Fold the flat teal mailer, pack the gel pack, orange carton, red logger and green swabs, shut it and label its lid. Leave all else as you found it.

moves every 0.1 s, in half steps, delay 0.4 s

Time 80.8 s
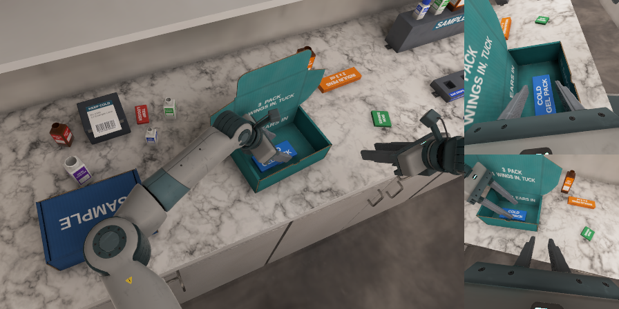C559 R599678360470580552587500550035e699651327 L548704380556576532549500413072e458659291

L442470402
L430482383500500500500e407490408
Re500496500 L423490369
L420492364
L420492361
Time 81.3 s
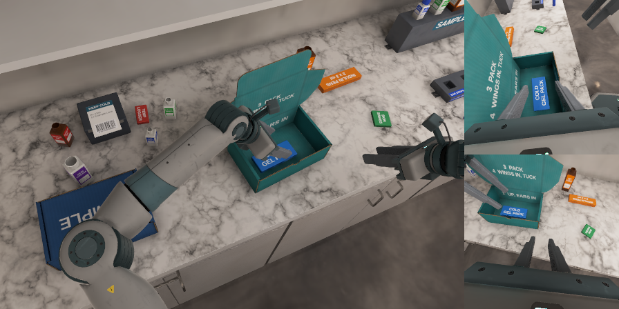C559 R600679359470581551587500550035e700651327 L543690371556576532549500413072e452649286

L420492361
L421494362
L421494362
L421494362
L425494368
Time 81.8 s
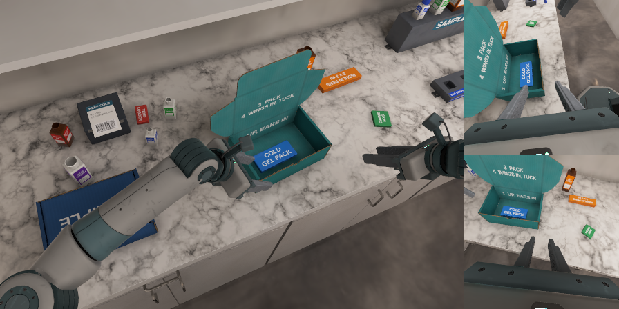C559 R600678358470581551587500550035e700650327 L527687345556576533550501413072e433647265

L447494403
hold
L492500479
hold
hold
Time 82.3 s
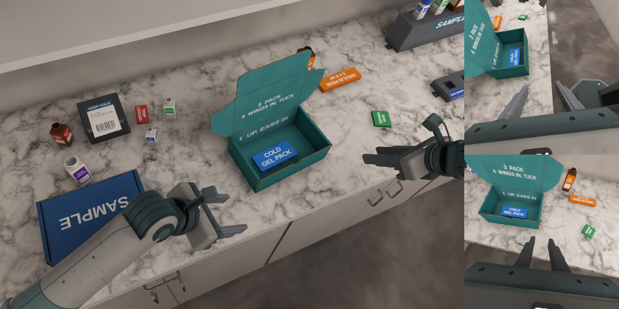C559 R599678358470581551587500550035e700650327 L511686319556576533550501413072e419649237

hold
hold
hold
L498498499
hold
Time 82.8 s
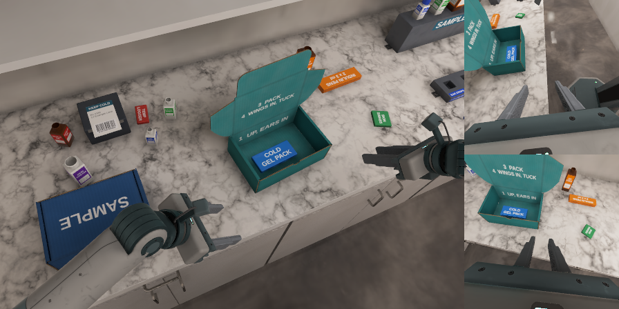C559 R599679359471581551587500550035e700650327 L509686314556576532549500413072e417650230

hold
L500500497
hold
hold
hold
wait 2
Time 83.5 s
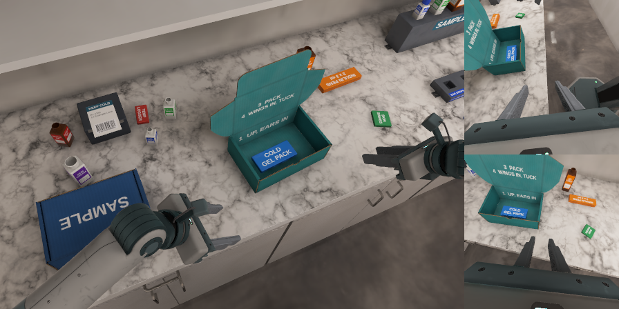C559 R599678358471581551587500550035e700650327 L509686314556576532549500413072e417650229

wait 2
B503500500
B511498501
L500498500 B522497503
B534495504
B543494505
B550493506
B553493507
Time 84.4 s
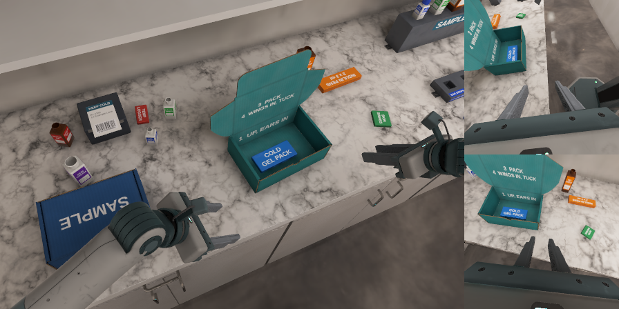C559 R599678360470581551587500550035e699650328 L508686316556576532550500413072e416650231

B553493506
B550494506
B545494506
B538495505
B528496503
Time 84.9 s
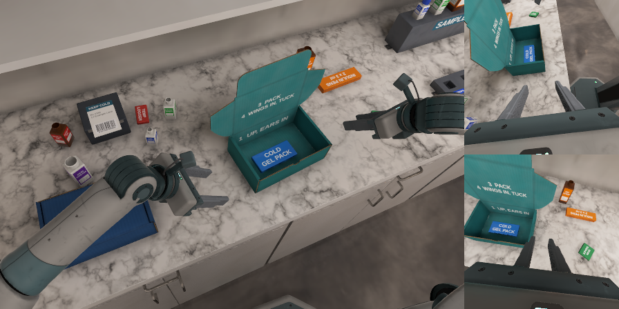C559 R591679387469581550586500552035e693650354 L501686340555576533551500414072e412650251

B516498502
hold
hold
hold
hold
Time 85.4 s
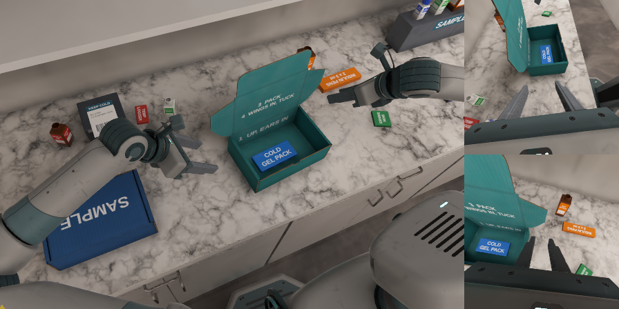C559 R584679407469581550585500553035e686650378 L495686359555577534553500415072e406650269

hold
hold
hold
hold
hold
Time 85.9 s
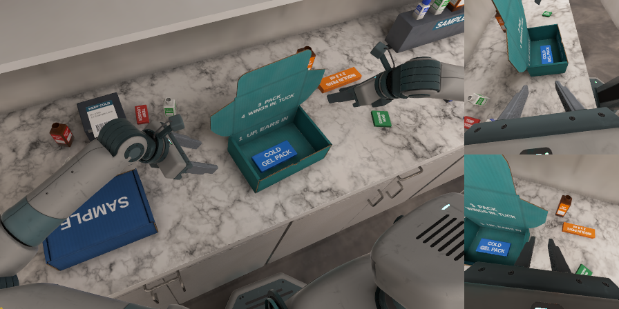C559 R584679407469581550585500553035e685650379 L495686359555576534553500415072e406650270

hold
hold
R507512519500484497540 L541480472
R514524539498468496540 L573462450
R522532554497456495540 L573462450
R528536559497452495519 L548476470
